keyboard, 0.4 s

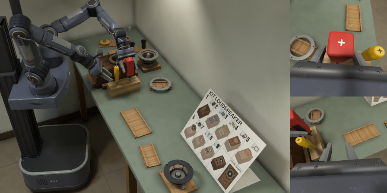R -190 1089 1491, 68 73 8, 11 0 -99, 36. L -87 1151 1658, 30 70 -65, -91 0 -42, 68. Base. Camera 2109, 0 63 77, 100 0 0

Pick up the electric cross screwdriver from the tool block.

L> x37
